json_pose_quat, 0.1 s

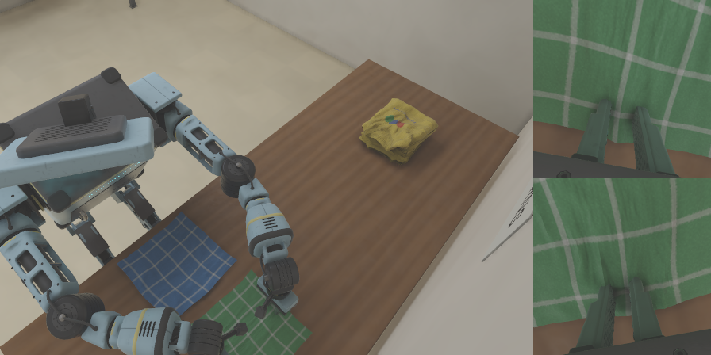R 671 -104 794, 2 6 -100, 100 -8 1, 16. L 689 104 794, 0 -6 -100, -100 8 0, 22. Base. Camera 900 -225 1903, -38 47 -79, 74 67 4
{"right": {"position": [0.671, -0.104, 0.794], "rotation": [0.014, -0.735, -0.677, -0.025], "gripper": 0.016}, "left": {"position": [0.689, 0.104, 0.794], "rotation": [0.022, 0.676, -0.736, 0.020], "gripper": 0.022}, "base": [0.000, 0.000, 0.000]}

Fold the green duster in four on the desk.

{"right": {"position": [0.671, -0.104, 0.790], "rotation": [0.015, -0.736, -0.677, -0.024], "gripper": 0.025}, "left": {"position": [0.689, 0.104, 0.789], "rotation": [0.023, 0.676, -0.736, 0.019]}}
